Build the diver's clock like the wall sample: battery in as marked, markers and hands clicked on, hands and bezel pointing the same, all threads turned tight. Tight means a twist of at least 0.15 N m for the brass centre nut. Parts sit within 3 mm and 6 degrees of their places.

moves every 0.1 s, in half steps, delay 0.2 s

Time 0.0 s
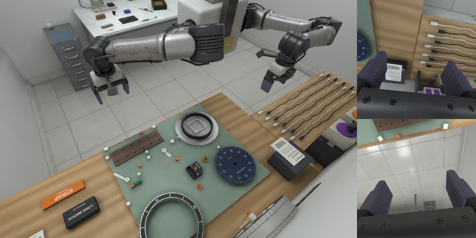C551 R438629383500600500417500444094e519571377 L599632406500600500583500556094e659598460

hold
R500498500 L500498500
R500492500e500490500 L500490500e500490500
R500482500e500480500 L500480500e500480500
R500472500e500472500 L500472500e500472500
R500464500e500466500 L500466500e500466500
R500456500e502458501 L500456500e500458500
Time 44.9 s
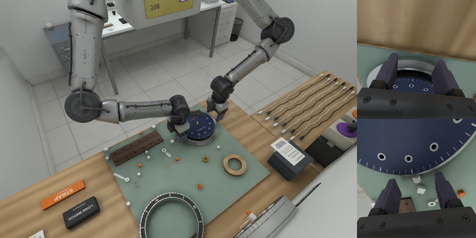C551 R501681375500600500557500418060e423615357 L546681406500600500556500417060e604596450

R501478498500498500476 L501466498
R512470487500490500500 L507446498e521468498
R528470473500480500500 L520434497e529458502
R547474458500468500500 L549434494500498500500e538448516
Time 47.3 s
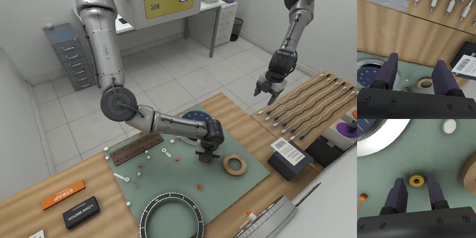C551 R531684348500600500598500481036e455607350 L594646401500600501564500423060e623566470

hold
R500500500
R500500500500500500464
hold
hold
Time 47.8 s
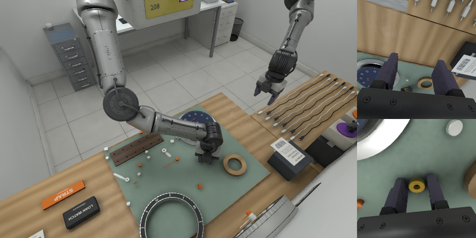C551 R530687348500600499598500481036e456608351 L594646401500600501564500423060e623566469

hold
hold
hold
hold
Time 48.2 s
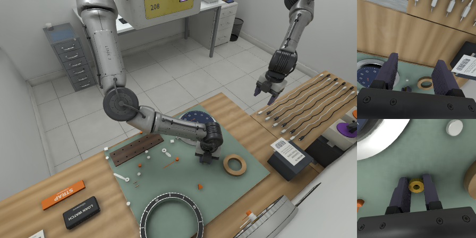C551 R530688348500600499598500481024e456608351 L594646401500600501564500423060e623566470

hold
R499482502e497488488
R499464504500494500500
R497444518500476500500
R494432538502456501500
R492428551502442501500
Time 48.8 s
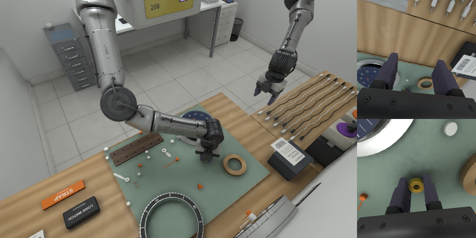C551 R530682349500600499599500484024e455606349 L594646401500600500564500423060e623566470

R491436556502436501500
R490454557502432501500
R490476557502432501500
R491490558500432500500
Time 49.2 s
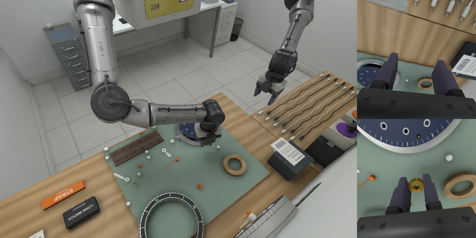C551 R529668359500600500596500527024e452600343 L594646401500600501564500423060e623566470

R493498560501432498500
R491500558502432501500
R490502557502432501500
R492506557500432500500
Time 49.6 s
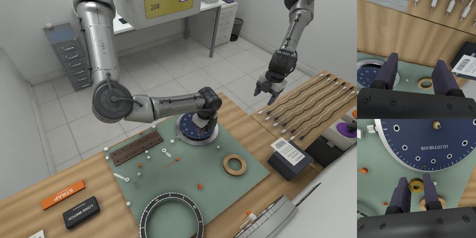C551 R527666370500600500575500566024e453598342 L594646401500600501564500423060e623566470

R492510557500434500500
R492512554500438500500
R492512547500446500500
R494510535500460500500
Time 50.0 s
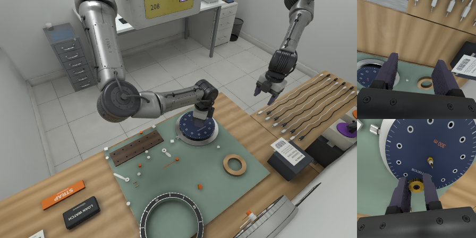C551 R524668384500600500529500596024e458597342 L594646401500600501564500423060e623566469

R496508522502472501500
R499504512502486501500
hold
hold
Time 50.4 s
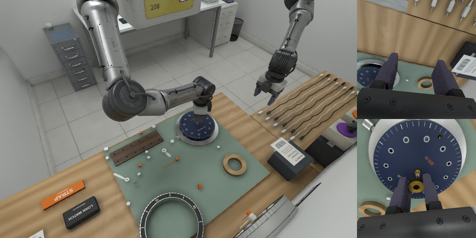C551 R523670390499600500503500600024e462596344 L594646401500600501564500423060e623566469

hold
R501504498498500499500
R501510498500500497500
R500516500
R499518502
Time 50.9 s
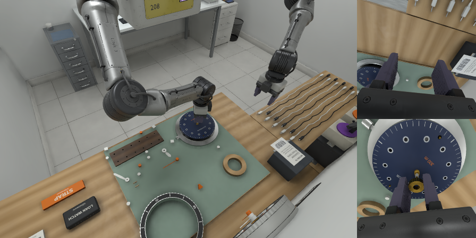C551 R523670391499600500501500600024e463597344 L594646401500600501564500423060e623566469

R499518502
R500518500
R500516500
R500512500
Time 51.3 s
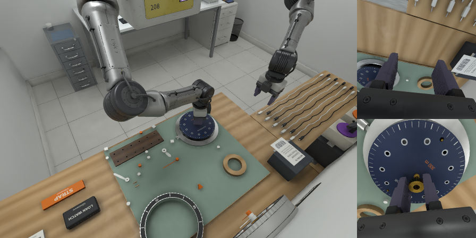C551 R523674391500600500501500600024e462598345 L594646401500600501564500423060e623566470

R500510500
R501508498
R502508501
R502506501
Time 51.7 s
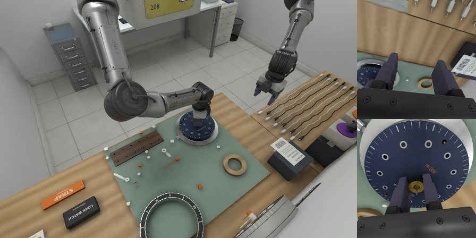C551 R523677391500600500501500600024e462600346 L594646401500600501564500423060e623566470

R500504500
hold
hold
R500502500499544502500
R500502500499588502500
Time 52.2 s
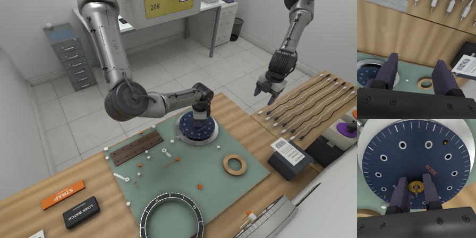C551 R524678391500600500501500600024e462600346 L594646401500600501564500423060e623566470

R500502500500606500500 L500500500
R500502500500606500500
R500502500500608500500
R500502500499608502500
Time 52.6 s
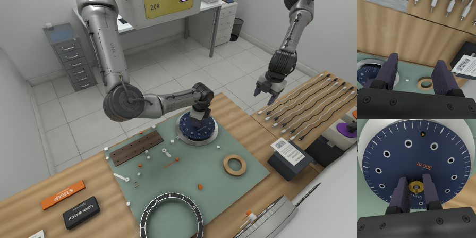C551 R524678391500600500549500587024e458605349 L594646401500600501564500423060e623566469

R500502500500606500500
R500502500500602500500
R500502500500578500500
R500502500499552502500
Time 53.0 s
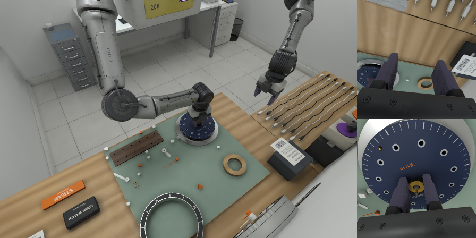C551 R524678391500600500596500527024e452614356 L594646401500600501564500423060e623566469

R500502500500538500500
R500502500500536500500
R500502500500536500500
R500502500502534501500
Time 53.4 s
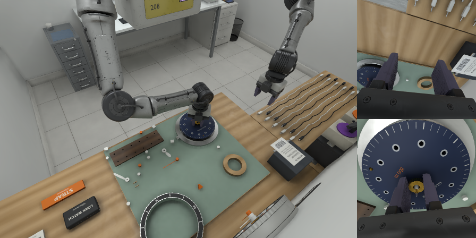C551 R524678391500600500598500482024e449618361 L594646401500600501564500423060e623566469

R500502500502534501500
R499502502500534500500
R499502502500536500500
R499500502502534501500
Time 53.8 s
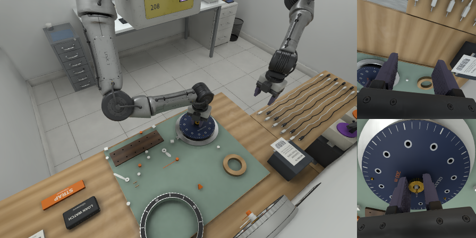C551 R524678391500600500590500457024e447621364 L594646401500600501564500423060e623566469

R500500500502534501500
R500502500500540500500
R502502501500564500500
R502500501500590500500
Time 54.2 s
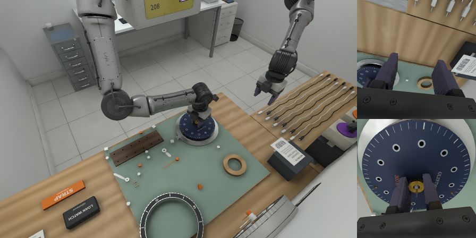C551 R523678391500600500578500438024e446623367 L594646401500600501564500423060e623566469

R502500501500604500500
R502500501500606500500
R502500501500606500500
R502500501501608498500
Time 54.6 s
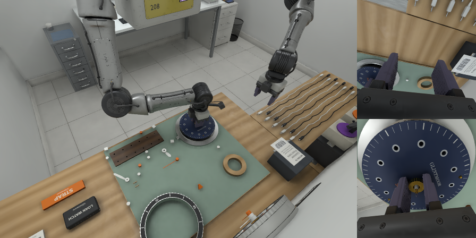C551 R523678391500600500527500404024e443629376 L594646401500600501564500423060e623566469

R502500501501608498500
R502500501500606500500
R502500501500606500500
R502500501501606498500
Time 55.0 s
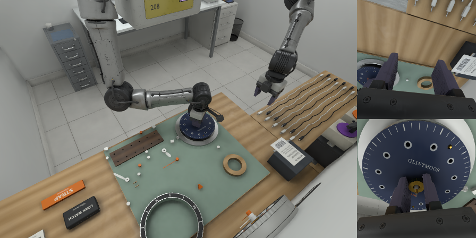C551 R523678391500600500450500413024e442634390 L594646401500600501564500423060e623566469

R502500501501608498500e512512574
R502500501500602500500
R502500501500578500500
R502500501500552500500
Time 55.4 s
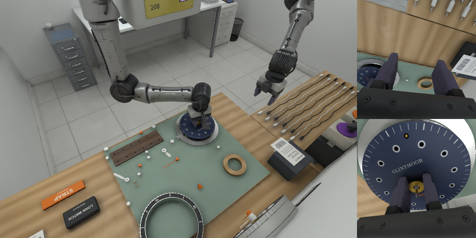C551 R523678391500600500404500474024e443638406 L594646401500600501564500423060e623566469

R500500500500538500500
R500500500501534498500
R502500501498534499500
R502500501500532500500
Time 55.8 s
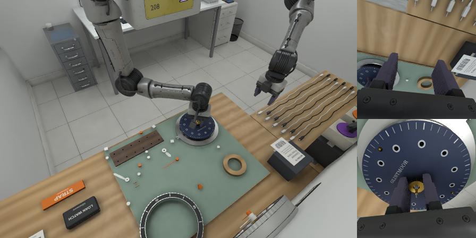C551 R523678391500600500402500519024e446638416 L594646401500600501564500423060e623566469

R502500501500520500500
hold
hold
hold
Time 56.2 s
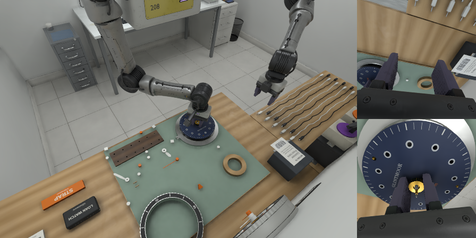C551 R523678391500600500408500539024e448638421 L594646401500600501564500423060e623566469

hold
hold
R502500501
hold
hold
R502500501501500498510
R502500501501500498509
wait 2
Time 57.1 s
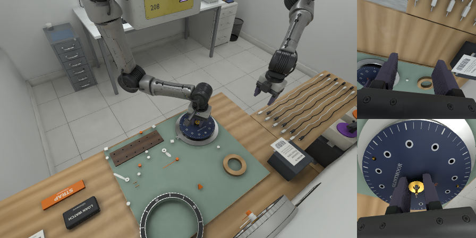C551 R523678391500600500408500539024e448638421 L594646401500600501564500423060e623566469

R500500500500478500500
R500500500500436500500e481502446
R500500500500404500500
R498500496500394500500
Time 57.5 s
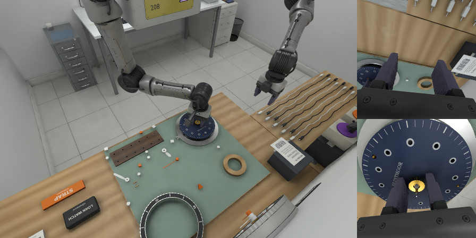C551 R524678391500600501406500534033e448638420 L594646401500600501564500423060e623566469

R500500500500394500500
R500500500500394500500
R500500500500394500500
R498500499500394500500
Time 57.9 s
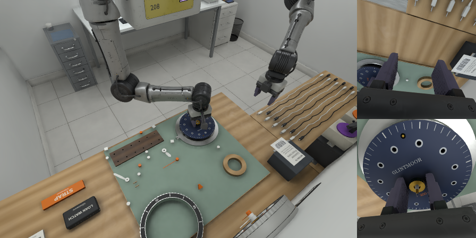C551 R524678391500600500408500462033e443637404 L594646401500600501564500423060e623566469

R500500500502394501500e499476422
R500500500502394501500
R501500498500394500500
R500500500501394498500
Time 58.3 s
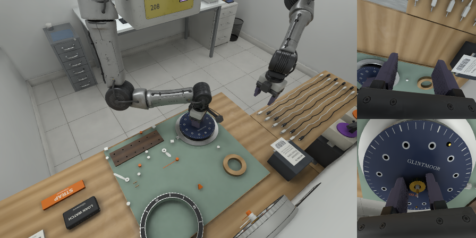C551 R524678391500600500461500408033e442634388 L594646401500600501564500423060e623566469

R500500500503392500500
R500500500502392501500
R500500500500394500500
R500500500500394500500
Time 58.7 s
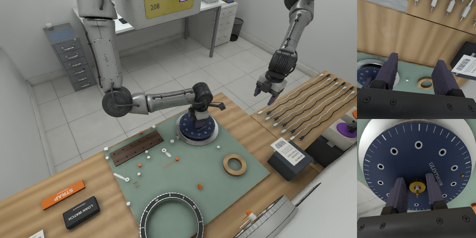C551 R524678391500600500538500408033e444627374 L594646401500600501564500423060e623566469

R500500500500394500500
R501498498500394500500
R500498500500394500500
R500500500502394501500
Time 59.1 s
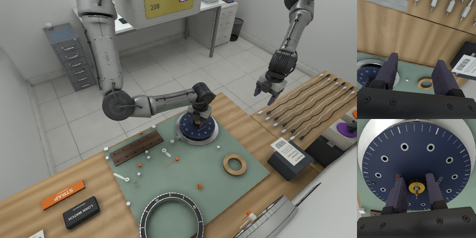C551 R524678391500600499592500462033e448620363 L594646401500600501564500423060e623566469

R500500500502394501500
R500500500501394498500
R500500500501394498500
R500500500500392500500
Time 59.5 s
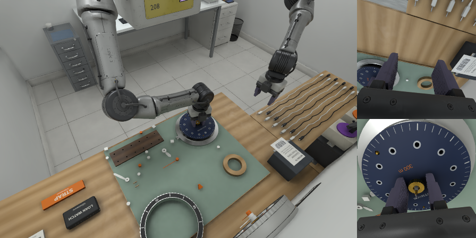C551 R524678391500600499593501538033e453612355 L594646401500600501564500423060e623566469

R503498500500392500500
R500498500500394500500
R498500499500418500467
R500500500500458500500
